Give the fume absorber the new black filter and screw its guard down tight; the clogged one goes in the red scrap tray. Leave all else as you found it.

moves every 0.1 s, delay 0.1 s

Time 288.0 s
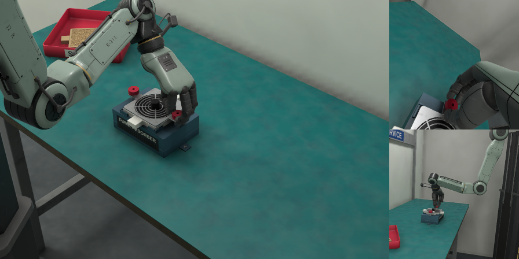C539 R487722541500600499564500423020t519536648i531574650m508576650r487552567e420675490

R499500500500496500500t500499500m500501500
R499500500500491500500t500499500i500501500
R500500500501484500500t500496500i500503500m500503500
R500500500501472500500t500496500i500504500m500504500
R500500499500463500500t500497500
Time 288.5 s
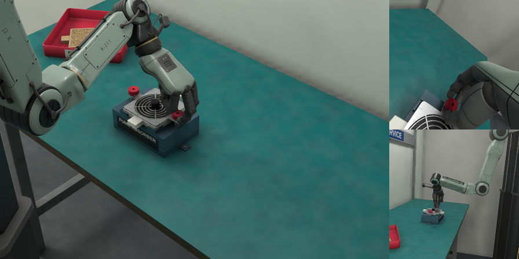C539 R487722541500600500578500437026t519533648i532577650m508578650r487552567e417676486

R499500499500460500500i500503500r500498504
R499500499501461500500i499502500r500497507
R500500499501463499500r500497508
R501499500501465499500r500498507
R500499500501467500500r500499505
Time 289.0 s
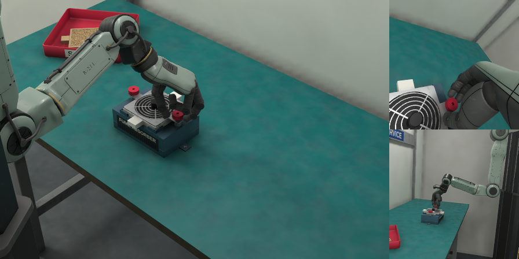C539 R487722541499600499600501497031t519531648i531581650m508581650r487549574e407678469

R500500500501470500500r500500504
R500500499501472499500
R501499500501473499500
R501500499501474500500
R501500499500474500500
